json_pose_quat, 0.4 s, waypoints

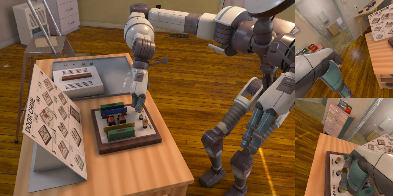R 646 -192 85, -1 0 -100, 79 61 -1, 8, tips 24 37 133, 27 76 135, 9 55 79. L 618 291 294, 0 0 -100, -100 -9 0, 119, tips 22 14 152, 30 -130 154, 6 -130 154. Base. Camera 1180 470 732, -54 -62 -57, -78 63 5
{"right": {"position": [0.646, -0.192, 0.085], "rotation": [0.006, -0.443, -0.896, 0.004], "gripper": 0.008, "thumb": [0.024, 0.037, 0.133], "index": [0.027, 0.076, 0.135], "middle": [0.009, 0.055, 0.079]}, "left": {"position": [0.618, 0.291, 0.294], "rotation": [0.001, -0.738, 0.675, -0.001], "gripper": 0.119, "thumb": [0.022, 0.014, 0.152], "index": [0.030, -0.130, 0.154], "middle": [0.006, -0.130, 0.154]}, "base": [0.000, 0.000, 0.000]}

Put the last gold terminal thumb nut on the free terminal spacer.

{"right": {"position": [0.651, -0.184, 0.076], "rotation": [0.003, -0.451, -0.893, -0.001], "gripper": 0.000, "thumb": [0.025, 0.042, 0.131], "index": [0.028, 0.070, 0.133]}, "left": {"position": [0.617, 0.291, 0.294], "rotation": [0.000, -0.738, 0.675, -0.002]}}
